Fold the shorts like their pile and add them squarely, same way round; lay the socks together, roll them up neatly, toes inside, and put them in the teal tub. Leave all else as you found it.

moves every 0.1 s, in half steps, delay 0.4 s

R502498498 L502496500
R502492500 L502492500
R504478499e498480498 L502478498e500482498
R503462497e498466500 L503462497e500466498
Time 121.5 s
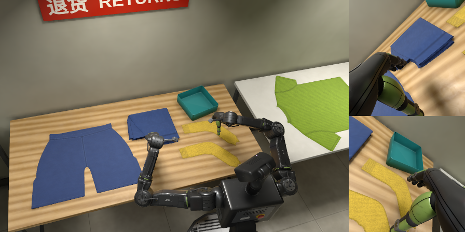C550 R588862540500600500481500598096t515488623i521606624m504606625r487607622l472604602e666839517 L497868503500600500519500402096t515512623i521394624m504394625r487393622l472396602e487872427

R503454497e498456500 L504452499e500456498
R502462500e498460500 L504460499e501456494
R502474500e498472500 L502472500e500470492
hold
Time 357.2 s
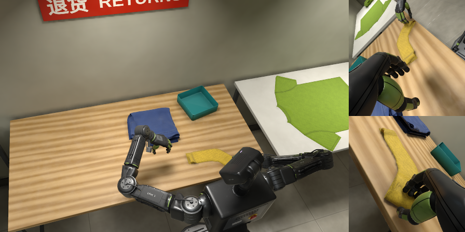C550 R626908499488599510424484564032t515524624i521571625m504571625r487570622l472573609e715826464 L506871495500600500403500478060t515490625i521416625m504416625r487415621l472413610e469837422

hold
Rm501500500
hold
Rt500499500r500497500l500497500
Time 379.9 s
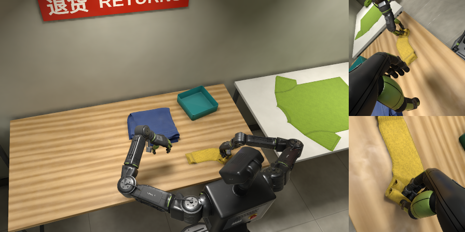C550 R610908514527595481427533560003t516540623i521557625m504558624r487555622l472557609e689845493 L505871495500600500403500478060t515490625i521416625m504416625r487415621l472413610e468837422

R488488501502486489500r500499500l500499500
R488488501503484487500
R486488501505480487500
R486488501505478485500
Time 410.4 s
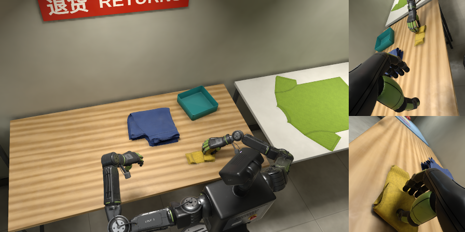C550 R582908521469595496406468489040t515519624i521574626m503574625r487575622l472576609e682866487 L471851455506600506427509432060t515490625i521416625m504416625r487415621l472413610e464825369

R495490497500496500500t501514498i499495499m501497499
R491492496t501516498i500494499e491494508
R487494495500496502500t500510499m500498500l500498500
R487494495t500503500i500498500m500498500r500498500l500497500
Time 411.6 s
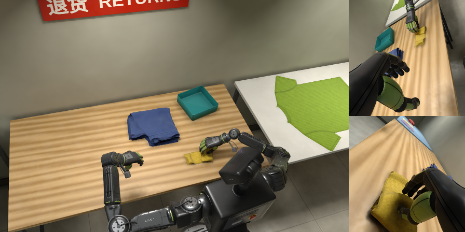C550 R576905519469595494407468483028t515525624i521567625m504569625r487564622l472566609e678865490 L471851455506600506427509432060t515490625i521416625m504416625r487415621l472413610e464825369

R487498495500498502500i500499500m500498500l500499500
R489498494l500498500
R489498496500498500500t500501500i500499500
R489498496i500499500r500499500
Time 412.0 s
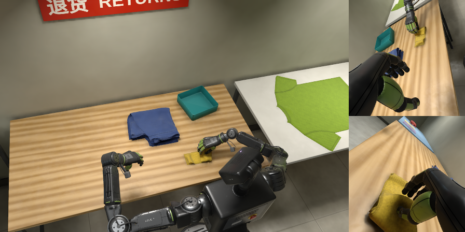C550 R573904518469595494407468481027t515524624i521566626m504567625r487562622l472564609e675866491 L471851455506600506427509432060t515490625i521416625m504416625r487415621l472413610e464825369

R493498497500498500500m500499500
R500498498t500501500i500499500
Rr500499500l500499500
Rt500502500i500499500
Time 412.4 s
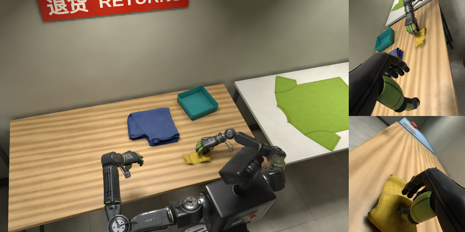C550 R570904518469595493408468480026t515525624i521565626m504566625r487561622l472562609e673867492 L471851455506600506427509432060t515490625i521416625m504416625r487415621l472413610e464825369

Rm500499500
Ri500499500r500499500l501499500
Rt500501500i500499500m500499500
Rt500501500i500499500m500499500r500499500l500499500
Ri500499500r500499500l500499500
Rt500502500m500499500r500499500l500499500
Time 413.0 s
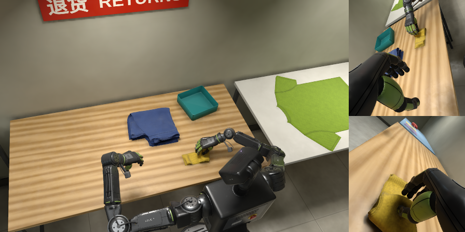C550 R569904517469595493408468479022t515527625i521563626m504564625r487559622l473560609e671867492 L471851455506600506427509432060t515490625i521416625m504416625r487415621l472413610e464825369

Ri500499500r500499500l500499500
Rm500499500r500499500l500499500
Ri500499500r500499500l500499500
Rt500501500i500499500m500499500r500499500l500499500
Rr500499500
Ri500499500m500499500l500499500
Rt500501500r500499500
Ri500499500m500499500l500499500
Rt499502500r500499500
R502496500i500499500m500499500l500499500
R502486500r500499500
R500476498i500498500m499498500r500498500l500499500
R500474498t500501500l500499500
R502476500t500502500l500499500
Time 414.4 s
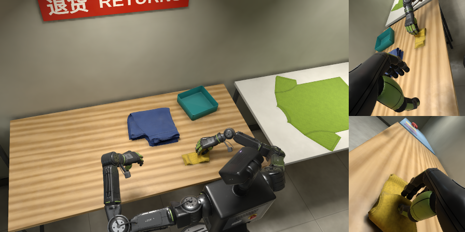C550 R569904517469595493408468479016t515530625i521560626m505561625r487555622l472557609e671867492 L471851455506600506427509432060t515490625i521416625m504416625r487415621l472413610e464825369

R504480499t500499500i500505500m500504500r500506500l500504500
R506482499t500488500i500515500m501511500r501517500l500519500
R513486503500504500500t500487500i500513500r501517500l500516500
R520488506500506500500i500510500m500509500r501510500
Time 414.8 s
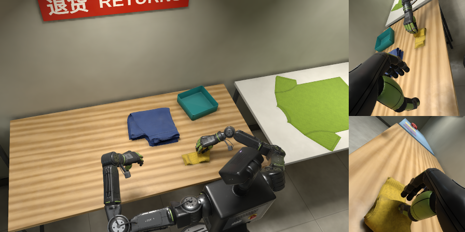C550 R569900517469595493408468479012t515531625i521558626m504559625r487553622l472556609e672866493 L471851455506600506427509432060t515490625i521416625m504416625r487415621l472413610e464825369

R524490507500506500500m500506500r500507500l500506500
R526492507500506500500l500505500
R526498505500506500500
R526500505500506500500i500501500m500501500r500502500
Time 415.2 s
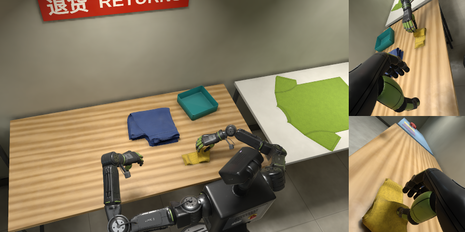C550 R571897518469595494407468480034t515521625i521571626m504569625r488569622l472571609e673864494 L471851455506600506427509432060t515490625i521416625m504416625r487415621l472413610e464825369

R523502503500504500500
R523504503500504500500
R523506503500504500500
R523508503500504500500
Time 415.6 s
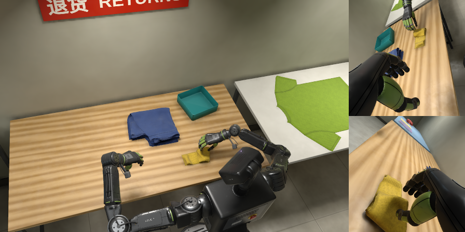C550 R576896519469595495406468485040t515519625i521574626m504574625r488574622l472577609e678863492 L471851455506600506427509432060t515490625i521416625m504416625r487415621l472413610e464825369

R516504501
hold
hold
hold
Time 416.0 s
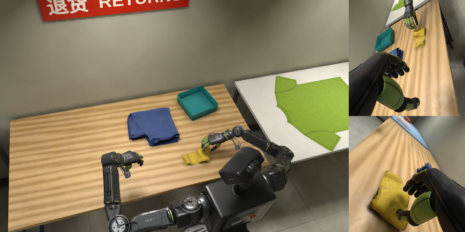C550 R580897520469595496406469488041t515519625i521575626m504574625r488575622l472577609e682862490 L471851455506600506427509432060t515490625i521416625m504416625r487415621l472413610e464825369

R506508499500506498500i500499500r500499500e508492500
R512516497501510496500t500501500m500499500l500499500
R512516497501510496500
R509516496501510496500
R508518498501510496500
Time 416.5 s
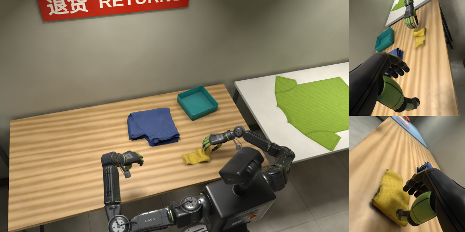C550 R582898521469595496406468488041t515519625i521575626m504574625r488575622l472577609e683862489 L471851455506600506427509432060t515490625i521416625m504416625r487415621l472413610e464825369

R504518499501508496500
R502518500499504496500
R502518498500504498500
R502518500
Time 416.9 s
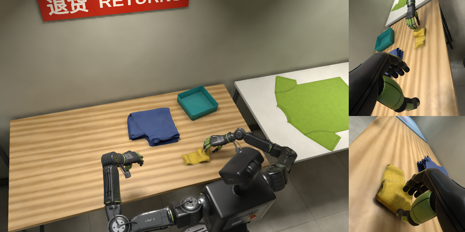C550 R583901520471596498404471495039t515520625i521574626m504573625r488574622l472576609e686860488 L471851455506600506427509432060t515490625i521416625m504416625r487415621l472413610e464825369

R502518500500502498500
R500518500500502498500
R500518498
hold
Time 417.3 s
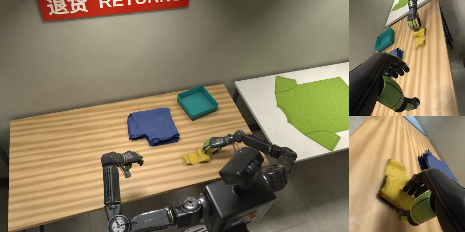C550 R584906520475597500403475500039t515520625i521574626m504573625r488574622l472576609e686861487 L471851456506600506427509432060t515490625i521416625m504416625r487415621l472413610e464825370

R502504500
hold
hold
Rm499501500
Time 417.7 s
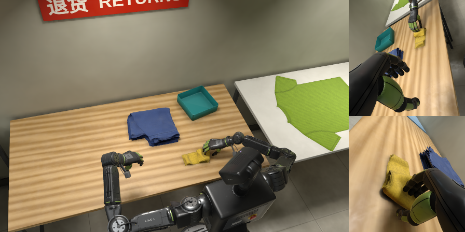C550 R584910520475597500403475501039t515520625i521574626m504573625r488574622l472576609e685863487 L471851455506600506427509432060t515490625i521416625m504416625r487415621l472413610e464825370

Ri501499500
Ri501499499
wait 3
Rm500501501
Ri500500501
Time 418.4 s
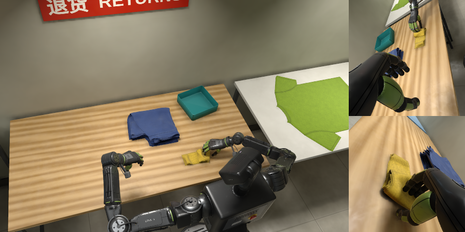C550 R584911521475597500403475501039t515520625i522573625m504573625r488574622l472576609e685863487 L471851455506600506427509432060t515490625i521416625m504416625r487415621l472413610e464825370

Rm501501501
hold
Ri499499500
Rm500501500
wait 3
R502500498501502504500t500502500i500498500m500498500r500498500l500498500
R500502498501502506500t500505499i500497500m500499500r500494500l500494500
R500502500501500506500t500504500i500497500m500497500r500497500l500497500
R498502500501500506500t500504500m500499500r500495500l500495500
R498500498t501508499i500495499m500498500r500496500
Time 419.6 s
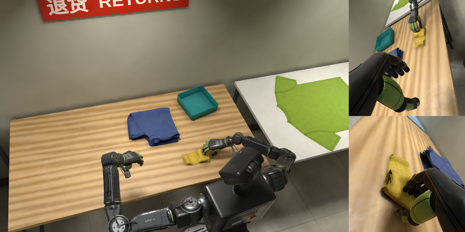C550 R584911521475597500403475502039t515520625i521573625m504574625r488574622l472576609e685863487 L471851455506600506427509432060t515490625i521416625m504416625r487415621l472413610e464825370

R498500498500500502500i500495499m500498499r500495500l501496500
Rt501509498i500494499m500497500l501497500
R498500500t500507498i500495499m500497500r500497500l500497500
R498500498t500506498i500495499
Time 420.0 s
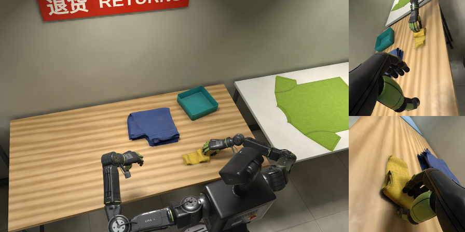C550 R583911521470595501405470502031t515525624i521570625m504571625r488569622l472570609e685864486 L471851455506600506427509432060t515490625i521416625m504416625r487415621l472413610e464825370

R498498498t500504499i500495499m500498500r500498500l500498500
R498498498499500494500m500498500l500498500
R496496499499500486500t500502500r500498500
R494494499500500480500t500503500i500497500m500498500l500498500
